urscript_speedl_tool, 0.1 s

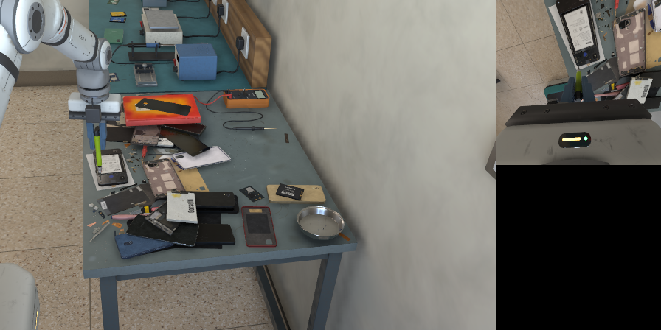R -295 714 1139, 0 100 -2, 100 0 9, 13. Camera 837, 5 55 84, 100 -8 0

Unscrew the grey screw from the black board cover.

speedl(in_tool([0.014, -0.005, 0.009, 0.00, 0.00, 0.00]), a=5)
rq_move(255)
